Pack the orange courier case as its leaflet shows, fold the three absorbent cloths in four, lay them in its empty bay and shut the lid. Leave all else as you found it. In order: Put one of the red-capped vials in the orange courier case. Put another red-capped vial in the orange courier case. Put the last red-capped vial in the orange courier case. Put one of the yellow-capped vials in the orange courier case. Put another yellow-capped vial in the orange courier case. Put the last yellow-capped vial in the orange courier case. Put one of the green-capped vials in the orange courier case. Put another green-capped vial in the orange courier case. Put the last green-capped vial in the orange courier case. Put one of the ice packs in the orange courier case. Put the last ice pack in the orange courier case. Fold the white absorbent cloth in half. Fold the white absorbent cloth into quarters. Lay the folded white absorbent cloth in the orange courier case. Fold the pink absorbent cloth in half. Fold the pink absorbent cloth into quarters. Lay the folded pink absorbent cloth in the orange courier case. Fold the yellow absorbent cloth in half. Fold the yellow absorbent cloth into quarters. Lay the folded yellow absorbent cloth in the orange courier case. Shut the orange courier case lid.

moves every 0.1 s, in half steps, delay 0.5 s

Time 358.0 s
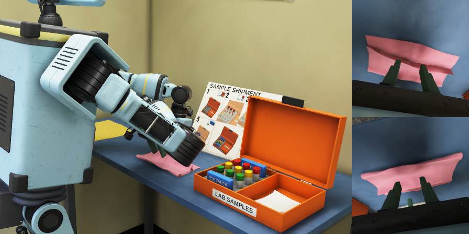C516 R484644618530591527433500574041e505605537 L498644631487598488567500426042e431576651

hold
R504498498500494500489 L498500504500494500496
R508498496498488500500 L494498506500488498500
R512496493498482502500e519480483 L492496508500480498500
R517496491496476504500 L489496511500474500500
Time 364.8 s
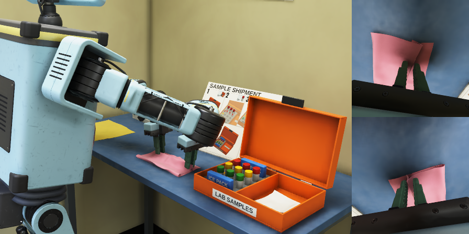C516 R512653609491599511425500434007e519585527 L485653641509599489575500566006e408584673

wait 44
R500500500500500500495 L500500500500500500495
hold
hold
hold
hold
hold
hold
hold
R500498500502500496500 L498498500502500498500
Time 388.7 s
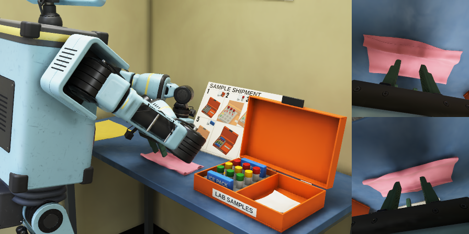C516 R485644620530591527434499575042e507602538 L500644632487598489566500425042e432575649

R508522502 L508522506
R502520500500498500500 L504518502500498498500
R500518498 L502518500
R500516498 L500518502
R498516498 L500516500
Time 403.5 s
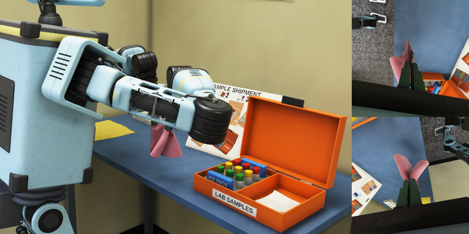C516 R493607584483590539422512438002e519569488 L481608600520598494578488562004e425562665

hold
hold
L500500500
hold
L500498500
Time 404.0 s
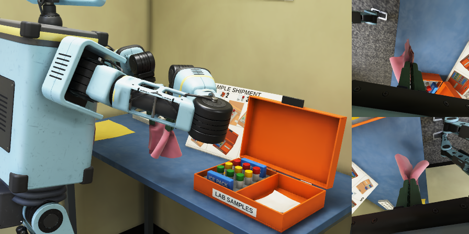C516 R493607583482591538425512435002e519569488 L480608598520598495575488565004e425561664

hold
hold
hold
hold
B500498500
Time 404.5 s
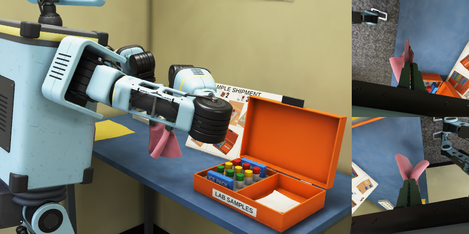C516 R493607583482591538425512435002e519569488 L480608598520598495575488565004e425561664

B500494500
B500490500
B499487500
B499484500
B500481499
B500478499
B499475500
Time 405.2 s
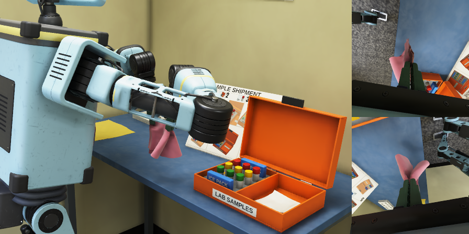C516 R494607582482591538425512435002e521569486 L481607597520598495575488565004e427561663

B499473500
L500500498 B499471499
B499469499
B499467500
B499466500
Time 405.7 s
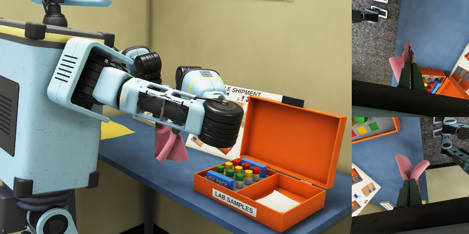C516 R501607574482591538425512435002e528569477 L488608589520598495575488565004e434561654

B499464499
B499463499
B499462499
B499462499
B499462500
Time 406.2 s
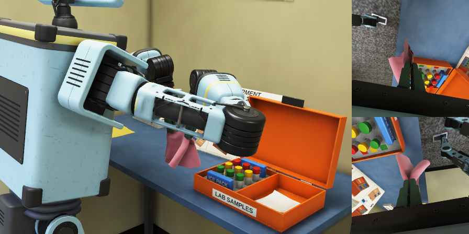C516 R511607560482591538425512435002e539569463 L499608576520598495575488565004e445561640

B499462500
B499462499
B499463499
B499464499
B499465500
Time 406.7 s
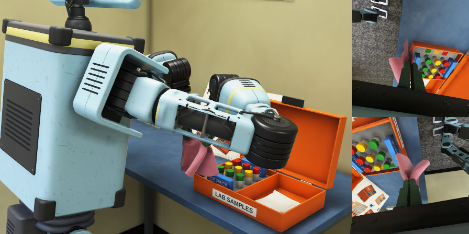C516 R525607544482591538425512435002e552569447 L512608559520598495576488564004e459561624

B499467500
B499469499
B499470499
B499472500
B499475500
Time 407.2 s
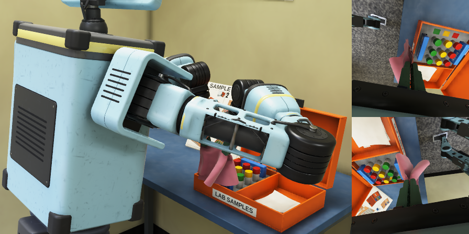C516 R538607527482591538424512436002e564569430 L525608543520598495576488564004e472561608

B499478499
B500480499
B500483500
B500486500
B499489500
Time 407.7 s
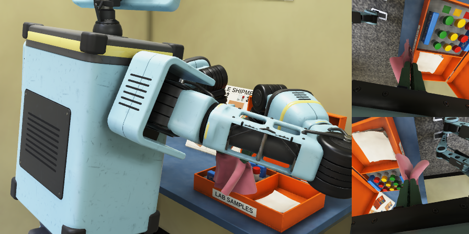C516 R548607514482591538424512436002e574569418 L536608529520598495576488564004e482561595

B499492500
hold
hold
hold
hold
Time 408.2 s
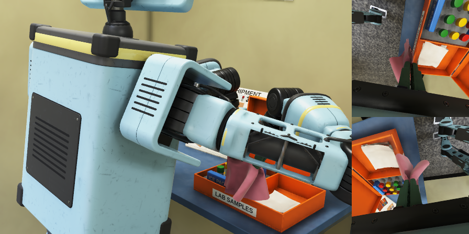C516 R555607506482591538424512436002e580569410 L542608522520598494576488564004e488561588

hold
hold
hold
hold
hold
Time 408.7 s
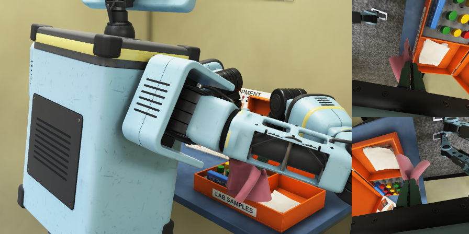C516 R555607506482591538424512436002e580569410 L543608521520598494576488564004e488561587

hold
hold
hold
hold
hold
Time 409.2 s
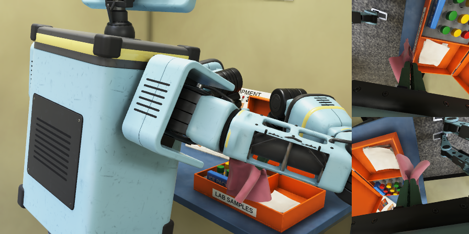C516 R555607506482591538424512436002e580569410 L543608521520598494576488564004e489561587

hold
hold
hold
hold
hold
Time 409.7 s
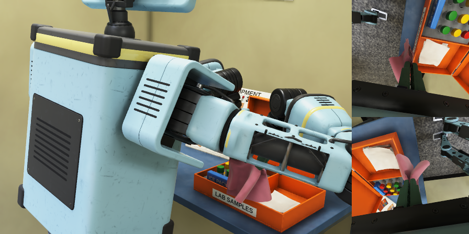C516 R555607505482591538424512436002e580569410 L543608521520598494576488564004e489561587

hold
hold
hold
hold
hold
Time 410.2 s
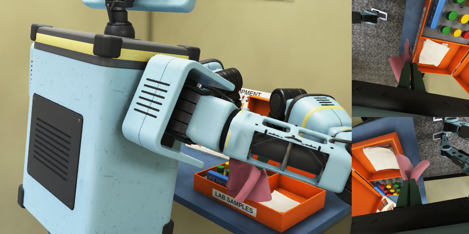C516 R555607505482591538424512436002e580569410 L543608521520598494576488564004e489561587

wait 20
R502514494 L500514494
R503530490 L503530490
R505544484502498498500 L505544484502498498500
R509552483 L509552483502496496500
R519554491502498500500 L515554491
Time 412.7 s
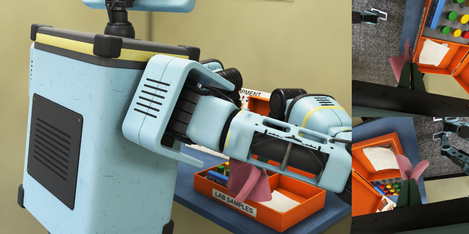C516 R555607505482591538424512436002e580569410 L543608521520598494576488564004e489561587

R528548504502498500500 L524548505500498498500
R535536516 L533536518
R539526526 L539524526
R540518530 L540518530
R540514532 L538516532
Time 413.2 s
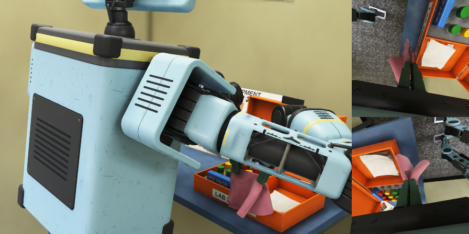C516 R558619502482590539425513435002e577571404 L545620517521598496575487565004e490568584

R538514532498500500500 L536514532498500502500
R536514532498500502500 L536512532
R536512532498500502500 L536512532498500502500
R536510530498500502500 L536512532498500502500
R536512530498500502500 L536512532498500502500e507496490
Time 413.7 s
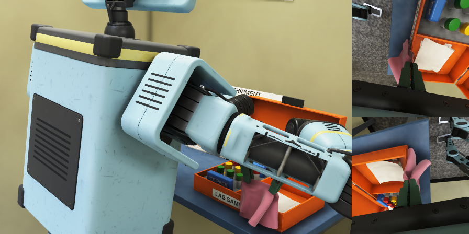C516 R568626509482590539426513435002e579576410 L555627524522598496574486566004e490571582

R534512530498500502500 L534510530498500502500
R531510526498500502500 L529508526498500502500
R523506521 L521508519
R511502511 L511504511
hold
